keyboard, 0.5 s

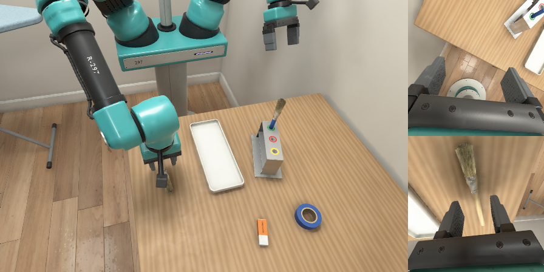R -89 561 358, -4 99 10, -94 0 -33, 46. L 269 402 707, 23 84 -49, -83 -9 -55, 94. Camera 1390, 4 78 62, 100 -5 0

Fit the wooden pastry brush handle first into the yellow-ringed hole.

R> f31 w3 x18
